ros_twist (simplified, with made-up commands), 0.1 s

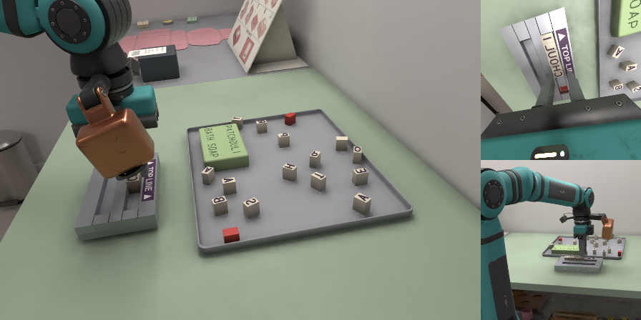R 546 -18 62, 0 0 -100, 97 22 0, 26. Camera 769 -464 349, -10 85 -52, 99 7 -8

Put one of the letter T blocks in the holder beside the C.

twist: {linear: {x: 0.195, y: 0.010, z: 0.026}, angular: {x: 0.00, y: 0.00, z: -0.70}}
gripper: {position: 0.026}
